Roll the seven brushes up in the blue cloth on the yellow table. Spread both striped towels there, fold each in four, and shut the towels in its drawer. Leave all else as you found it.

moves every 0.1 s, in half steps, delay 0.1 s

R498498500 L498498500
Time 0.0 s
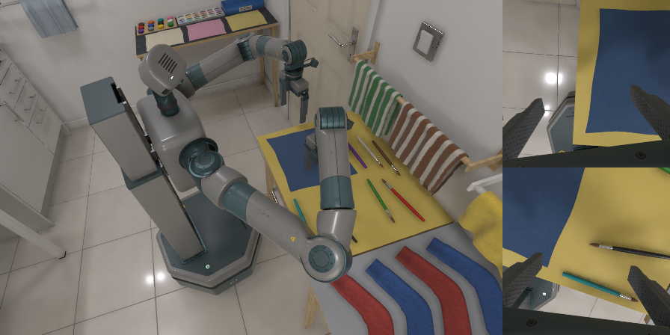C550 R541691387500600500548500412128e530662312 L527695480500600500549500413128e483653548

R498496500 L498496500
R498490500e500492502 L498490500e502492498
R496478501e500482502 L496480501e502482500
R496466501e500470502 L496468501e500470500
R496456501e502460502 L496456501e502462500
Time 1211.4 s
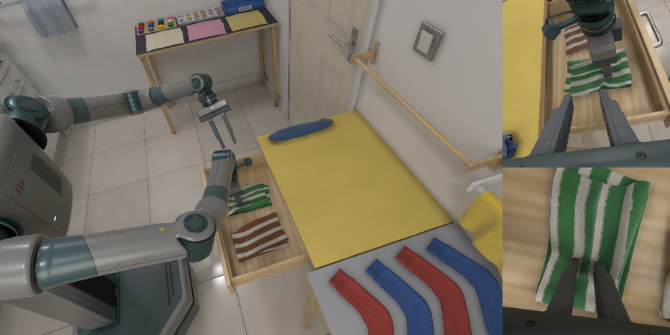C550 R465747409506600502528500404029e450657326 L461702446534572440406521472039e356675494

R500500500500500500506
R498500499500500500500
R498500499500500500506
hold
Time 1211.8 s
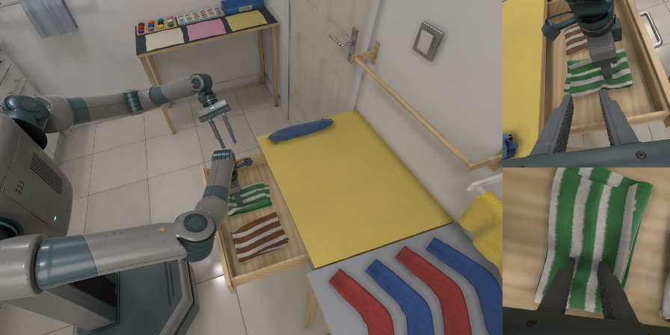C550 R465747409507600502528500404040e450657326 L461702446534572440406521472039e356675494

R499500498500500500506
hold
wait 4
R501492498
R501482498
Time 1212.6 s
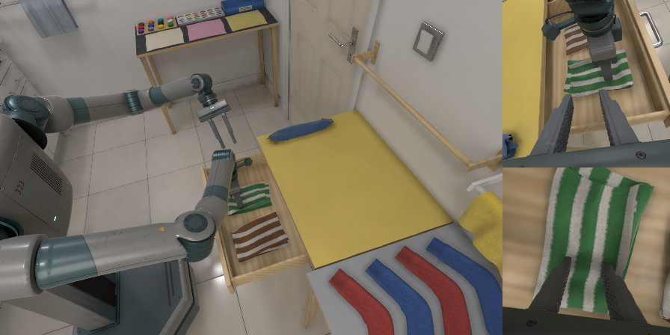C550 R465747409507600502528500404046e450657326 L461702446534572440406521472039e356675494

R506470502
R512462503e507474506
R519460506
R527460506
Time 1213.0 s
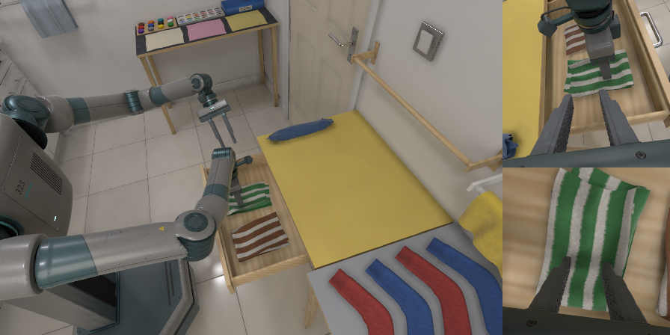C550 R466744409507600501528500404046e451655326 L461702446534572440406521472039e356675494

R531464507
R533466508
R529470507
R524476505
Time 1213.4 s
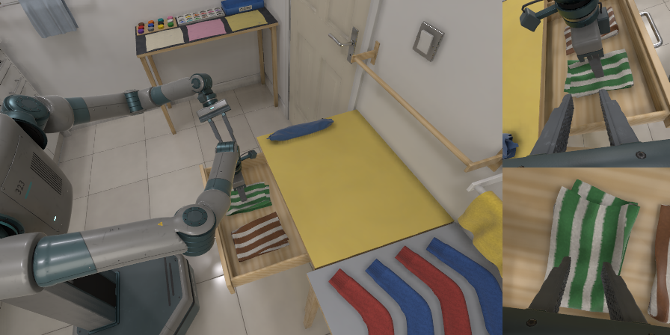C550 R471738411506600501529500404046e451650328 L461702446534572440406521472039e356675494

R514484502
hold
R502494499
hold
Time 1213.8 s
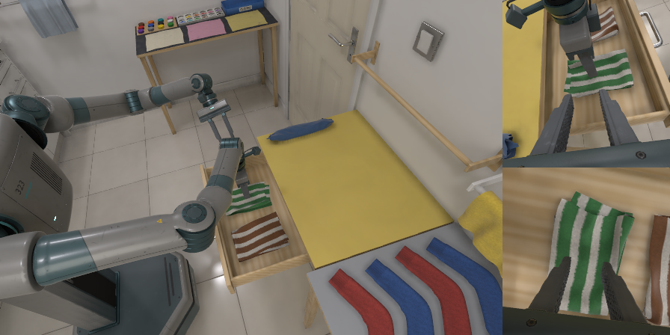C550 R473736411506600501528500404046e451649329 L461702446534572440406521472039e356675494

hold
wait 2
Re493520502
Re486544498
Re478564498
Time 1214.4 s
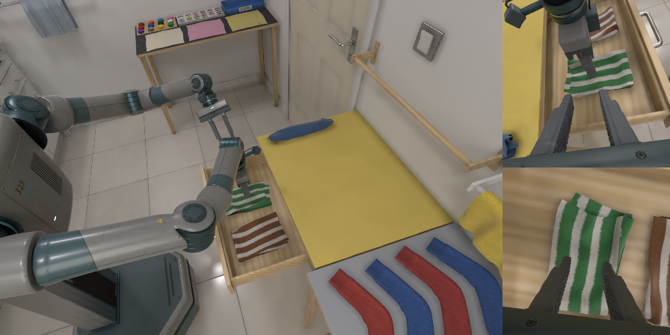C550 R474735411507600501529500404046e451651329 L461702446534572440406521472039e356675494

Re473572498
Re470572504
Re467572507
Re464568510
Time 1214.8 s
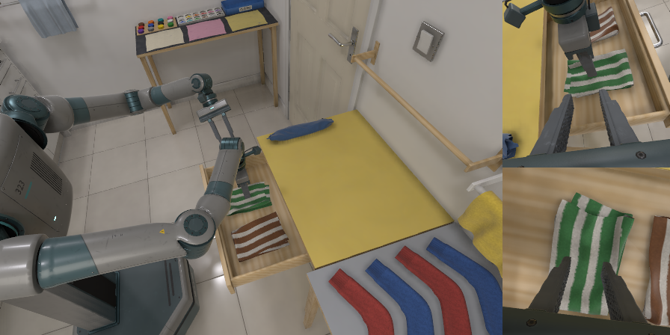C550 R474735411506600502529500404046e448659328 L461702446534572440406521472039e356675494

Re460568515
R498498499e457564519
Re453562524
R499500498e461548520
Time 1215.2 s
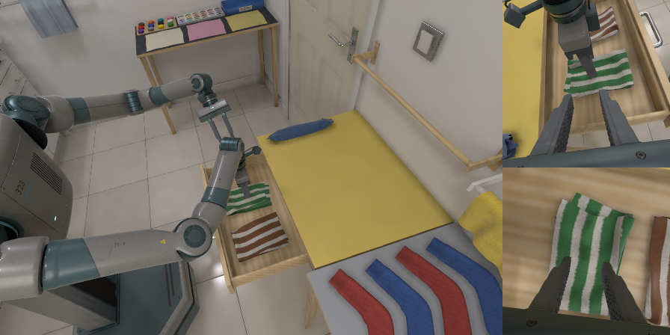C550 R474735412506600502529500404046e443670329 L461702446534572440406521472039e356675494

Re473530515
R499500496
hold
hold
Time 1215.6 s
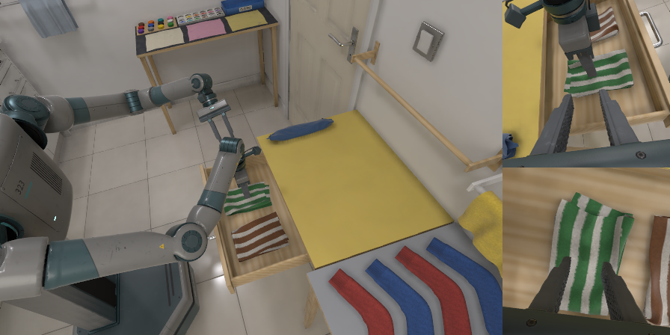C550 R474735411506600502529500404046e438676331 L461702446534572440406521472039e356675494

hold
R498484485497490489500 L499496502500496500500
R498472472494478479500 L499494504499492502505
R497462462490468470500 L500492506498488501500
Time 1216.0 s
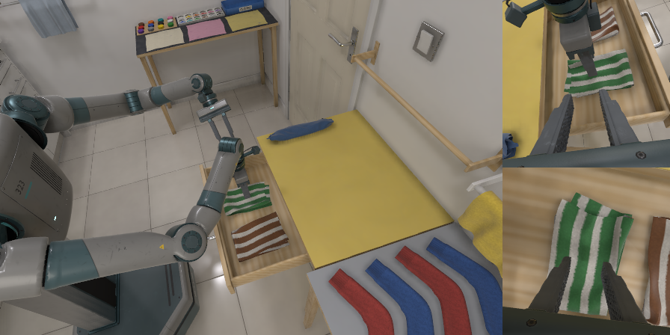C550 R474734410511599501532497405046e438677330 L461702446534572440407521471039e356675494

R496460457487466467500 L501490504498486501503
R494460457487464467500 L500492506498484501500
R490460455485464466500 L502492509498482501500
R486460454486464469500 L502492509498482501500
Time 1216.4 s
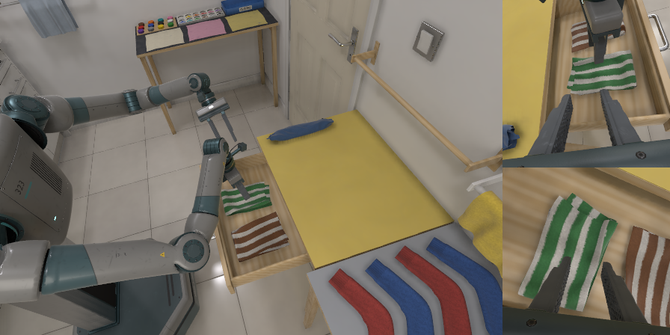C550 R473728404529596498548484414046e441677322 L461701447539572442409519463042e354675495

R485462454487464467500 L503492511498480501500
R483464453487466467500 L503492511498478501500
R479466452487466467500 L505492512498478501506
R476468453484466468500 L507494512498476501500
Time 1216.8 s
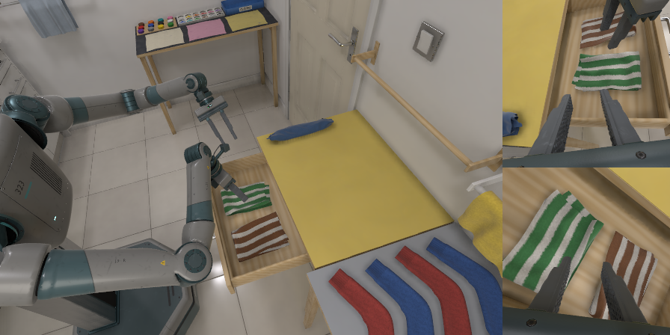C550 R471723398544590499558470424046e443676316 L462700449544572445413518454044e352675495

R474470453484464468500 L507494512497476503500
R472472454485464466500 L509496513497474503500
R470474454487464467500 L508496515497472503500
R468476453487464467500e516480453 L510496515498472501500
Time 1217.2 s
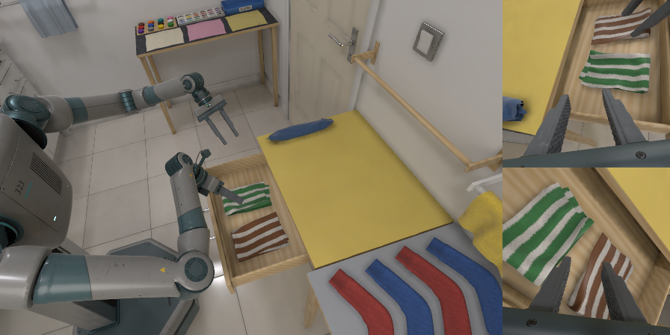C550 R467718391560580502564454439046e446674308 L463699451549571450419516443048e349675496

R466476454487464467500 L510496515497472503500
R463480456487464467500 L510498515497470503500
R461482457487466467500 L513498514495470503504
R458486458487466467500 L513498514495470503500
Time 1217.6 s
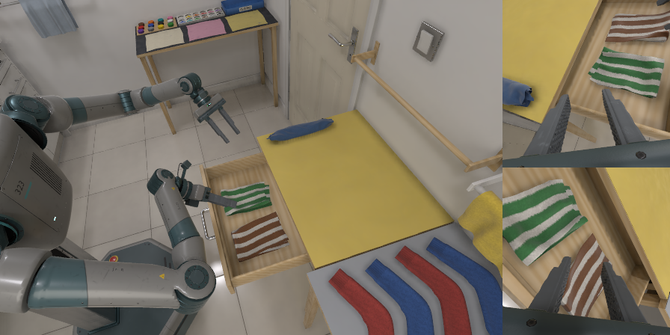C550 R462715384572569510565438455046e448672300 L465699454555571457429513431048e348676496

R456488458487466467500 L513498514495470503500
R454490459487464467500 L513498514498468501500
R453492461487464467500 L514498515498468501500
R453496461487464467500e505486475 L514500515497468503500
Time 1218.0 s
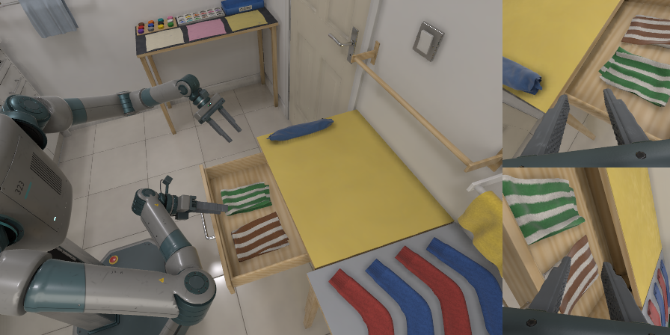C550 R456713378581556521559424472046e449670295 L467699457561571465441511420052e347677496

R453498463487466467500e504490478 L513500514497468503504
R452502465485466466500e498502472 L512500516495468503500
R450506466487466467503e487520461 L513500514495470503500
R449508468487464467500e480528448 L513500514497470503500
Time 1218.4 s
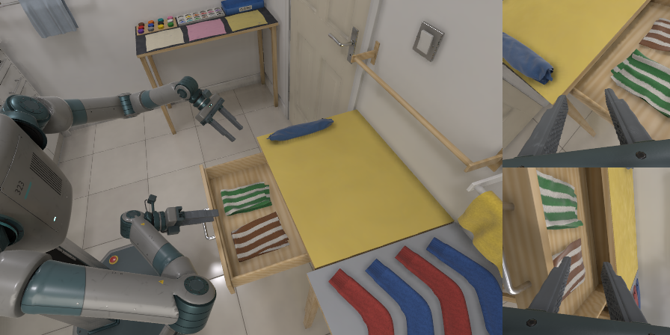C550 R449713372584542533548413488046e449669291 L469700460565572474456508411056e347679495

R448512472487464467496e474536440 L513500512497470503500
R450514473487464465500e471534435 L513500514498470501500
R447518476487464467500e467536434 L513500514498472501500
R448522478489466467500e465534433 L513500514498472501500
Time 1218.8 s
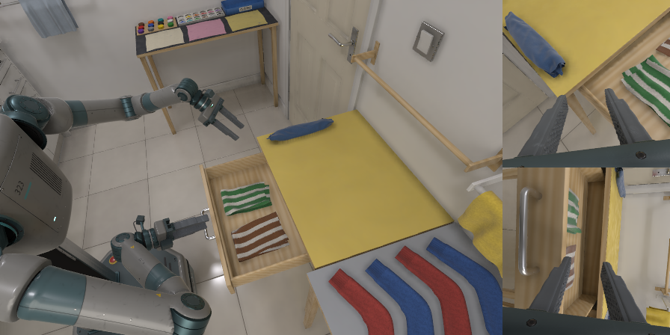C550 R441715368583530547533405503045e446674283 L471700462567572483471505405056e349681493

R449526483490470472500e462536437 L511500512497474503504
R451532488494480479500e456544445 L511498512497474503500
R454536493495488488500e449552454 L509498511497476503500
R459542498e444558463 L509498511498476501500
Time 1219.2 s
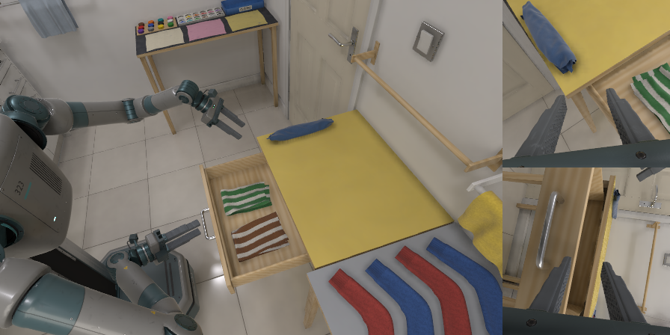C550 R433720365579521557518402511045e440680273 L473700464568573492484503401060e351683490

R465544504e443558468 L509498511498478501500
R472548509e443556475 L507498511498478501500
R479550515500500500503e446550480 L507498511498480501500
R486552519e458540494 L506498508498482501500
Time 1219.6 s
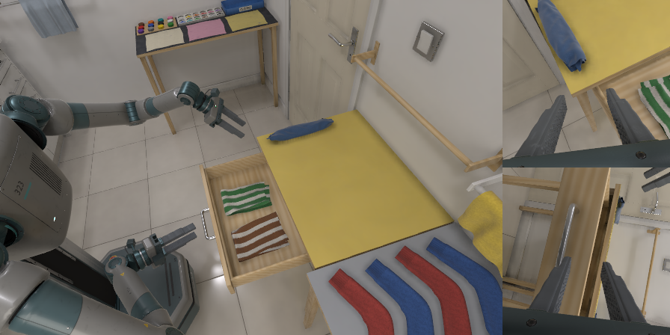C550 R428727366579520558516402512045e431689268 L475700466568574498496501400060e354684488

R493550523500500500496e472530509 L506498508499484502500
R500548527e486522521 L506498508499486502500
R507546527e493516525 L504498507499486502500
R506534521e499510518
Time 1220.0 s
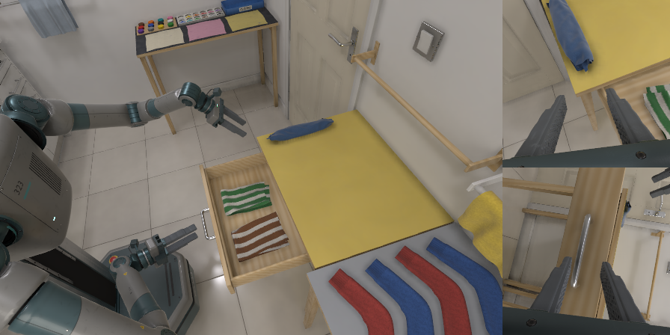C550 R427735370579520558516402512044e425695268 L476701468567574504505500400060e356685486

hold
hold
hold
hold
hold
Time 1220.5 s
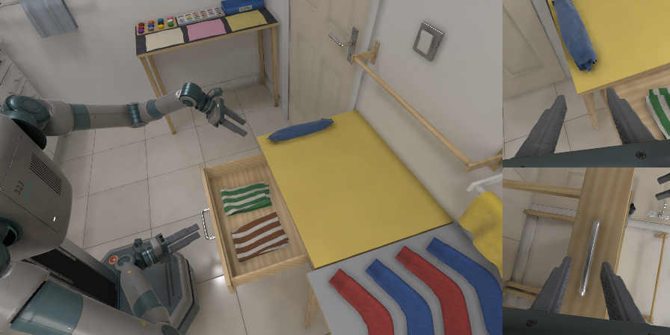C550 R428738372579521558516402512044e425697271 L476701468566575506508500400060e357685486

hold
R505498504500502500500
R514500508502506501500
R524502518502510501500
R529504521500512500500
R532504524500514500500
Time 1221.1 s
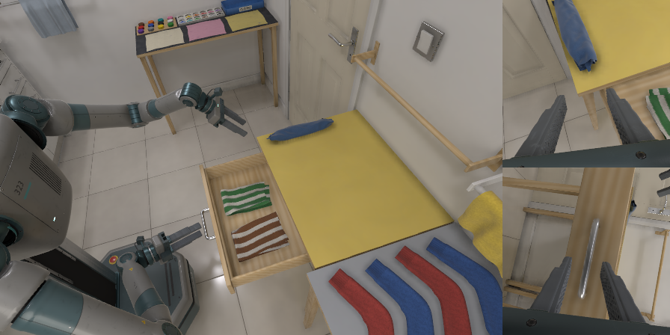C550 R431739374580520556517402511044e425697272 L476701468566575506508500400060e357685486

R534504525500514500500
R531504522500514500500e501508538
R525504520500512500500
R517502513
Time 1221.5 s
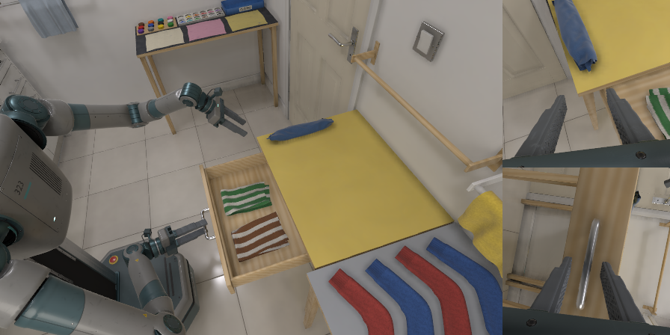C550 R436740378584520550518402510044e424699277 L476701468566575506508500400060e357685486

hold
hold
R501498498500500500494
hold
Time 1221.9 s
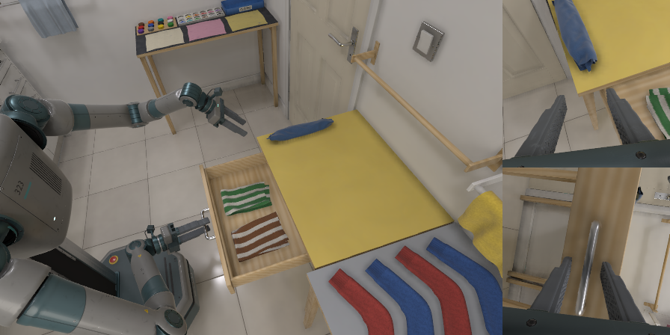C550 R438740379586521547518402510044e424700280 L476701468566575506508500400060e357685486

hold
R499498498500500500494
hold
R498498499500500500494
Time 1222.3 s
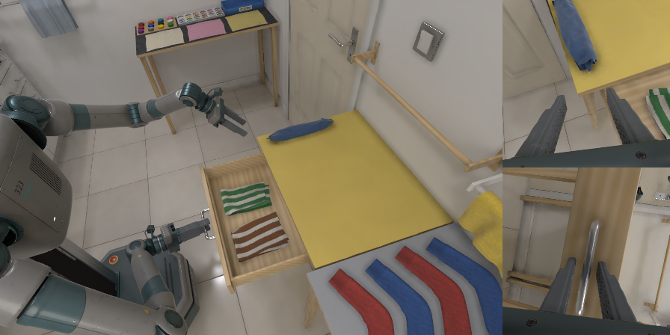C550 R438740379586521548518402510032e424700280 L476701468566575506508500400060e357685486

hold
hold
R501498498500500500494
hold
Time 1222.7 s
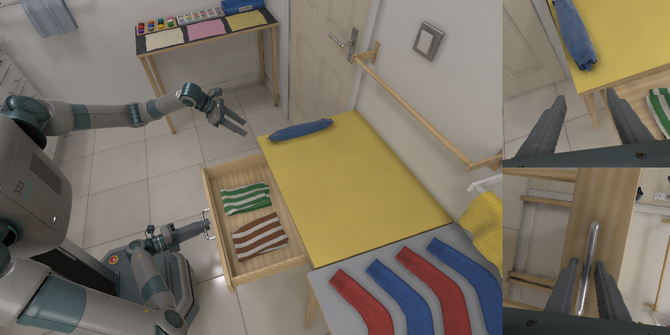C550 R438740379586521548518402510020e424700280 L476701468566575506508500400060e357685486

R501498498500500500494
hold
R498498499502500501495
hold
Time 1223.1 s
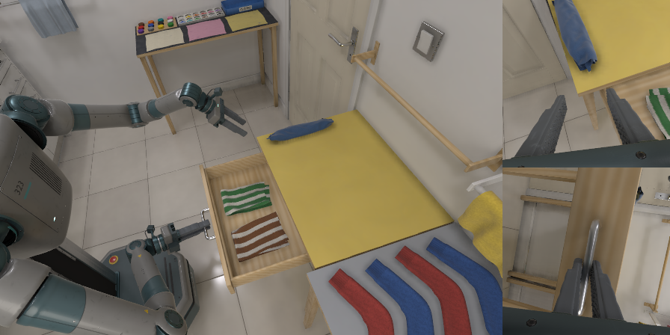C550 R438740379586521547518402510013e424700280 L476701468566575506508500400060e357685486

R498498499500500500496
R498498499498500499504
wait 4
R504498501
R513498504
R525498507
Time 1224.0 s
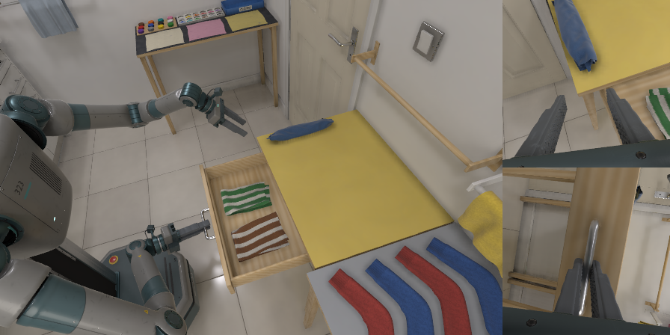C550 R438740379586521548519402509013e424700280 L476701468566575506508500400060e357685486

R536498511
R544498513
R550498515
R556498516
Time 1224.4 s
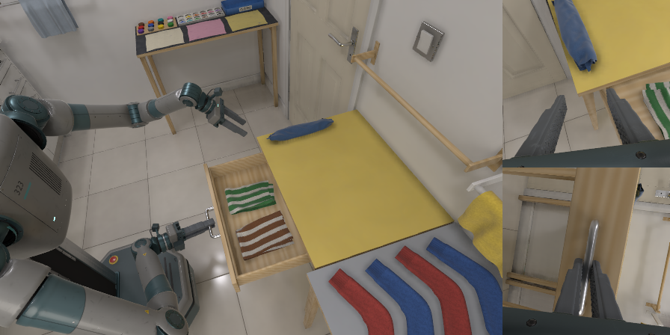C550 R443740381586521547519402509013e426698280 L476701468566575506508500400060e357685486

R559498518
R563498519
R567498520
R571498521
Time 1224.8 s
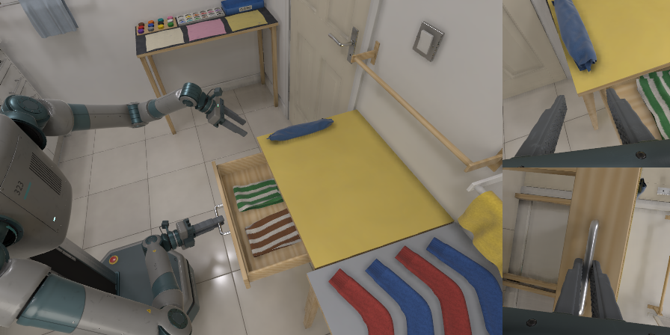C550 R453740383586521547519402509013e428696280 L476701468566575506508500400060e357685486

R573498522
R575498522
R577498523
R579498523
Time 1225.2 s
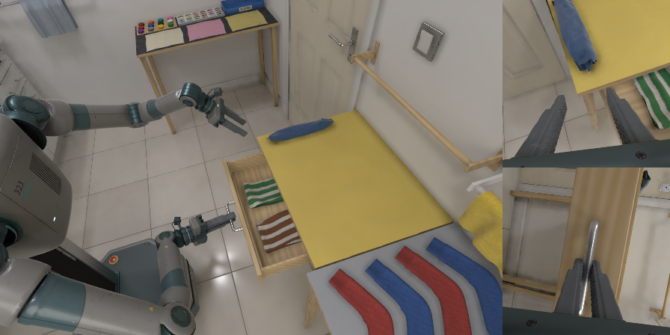C550 R464740387586521547519402508013e432693281 L476701468566575506508500400060e357685486

R578498525
R578498525
R576498525
R574498524
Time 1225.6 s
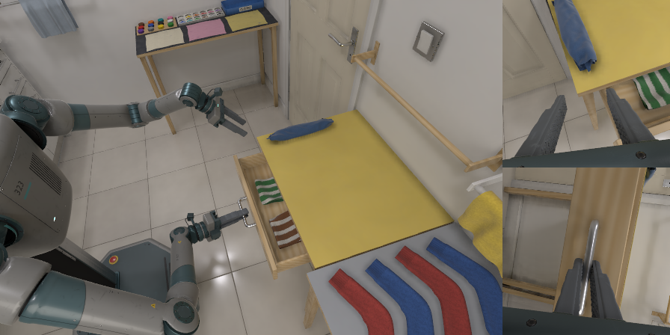C550 R476740390586521547519402508013e434690283 L476701468566575506508500400060e357685486

R572498523
R570498523
R567498522
R563498521
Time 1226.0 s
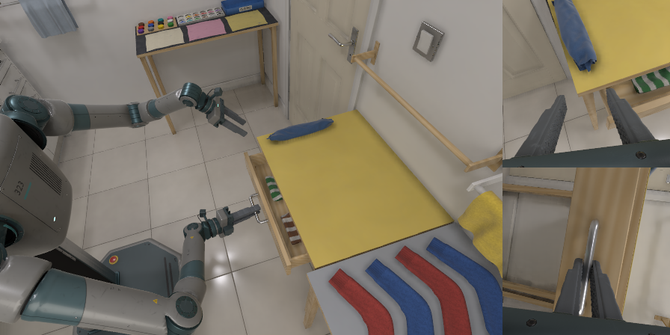C550 R488740394586521547519402508013e437688286 L476701468566575506508500400060e357685486

R559498520
R555498518
R549498519
R543498517
